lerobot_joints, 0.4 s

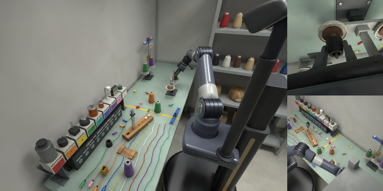R joints 69 59 46 31 74 -93, 385 -544 152, 48 14 -87, -26 96 1, 39. Torso joints 437. Base. Camera 125 785 830, 34 -75 -57, -92 -40 -2
{"j1.pos": 69.2, "j2.pos": 59.2, "j3.pos": 46.2, "j4.pos": 31.1, "j5.pos": 74.3, "j6.pos": -92.9, "grip.pos": 35, "t1.pos": 437.4, "forward.pos": 0.0, "left.pos": 0.0, "turn_left.pos": 0.0}

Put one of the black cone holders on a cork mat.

{"j1.pos": 69.2, "j2.pos": 59.4, "j3.pos": 46.4, "j4.pos": 31.1, "j5.pos": 73.9, "j6.pos": -93.2, "grip.pos": 26, "t1.pos": 437.4, "forward.pos": 0.0, "left.pos": 0.0, "turn_left.pos": 0.0}
